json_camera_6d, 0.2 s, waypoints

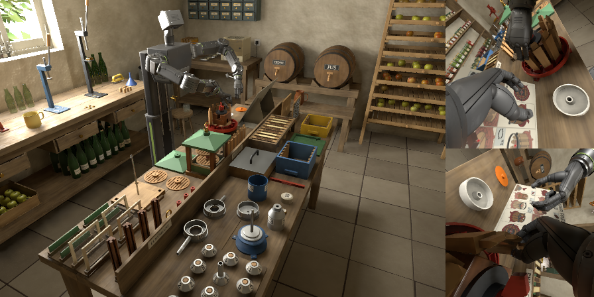R 42 -292 2132, 38 91 14, 68 -38 63, 11, tips 12 27 104, 20 50 105, 5 50 105, -8 36 47, -18 35 43. L 102 -383 2242, 2 88 48, -3 -48 88, 47, tips 12 -9 105, 20 -68 105, 5 -69 106, -8 -34 56, -18 -33 50. Base. Camera 907, -2 -88 -47
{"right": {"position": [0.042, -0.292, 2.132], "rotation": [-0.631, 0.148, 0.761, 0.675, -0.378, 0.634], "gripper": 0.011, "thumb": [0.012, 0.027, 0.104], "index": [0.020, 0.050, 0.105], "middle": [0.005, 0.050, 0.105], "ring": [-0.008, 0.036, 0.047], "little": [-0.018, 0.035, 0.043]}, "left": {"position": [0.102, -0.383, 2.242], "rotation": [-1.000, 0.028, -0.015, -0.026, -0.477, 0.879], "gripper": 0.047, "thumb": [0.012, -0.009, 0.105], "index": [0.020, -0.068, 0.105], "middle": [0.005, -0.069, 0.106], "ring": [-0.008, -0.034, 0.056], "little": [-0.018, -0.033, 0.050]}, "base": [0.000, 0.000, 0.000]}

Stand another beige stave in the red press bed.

{"right": {"position": [0.042, -0.291, 2.133], "rotation": [-0.632, 0.146, 0.761, 0.675, -0.377, 0.634], "gripper": 0.011, "thumb": [0.012, 0.026, 0.104], "index": [0.020, 0.051, 0.105], "middle": [0.005, 0.051, 0.105], "ring": [-0.008, 0.036, 0.047], "little": [-0.018, 0.035, 0.043]}, "left": {"position": [0.102, -0.383, 2.242], "rotation": [-1.000, 0.027, -0.015, -0.026, -0.476, 0.879], "gripper": 0.047, "thumb": [0.012, -0.010, 0.105], "index": [0.020, -0.069, 0.105], "middle": [0.005, -0.069, 0.106], "ring": [-0.008, -0.034, 0.056], "little": [-0.018, -0.033, 0.050]}, "base": [0.000, 0.000, 0.000]}
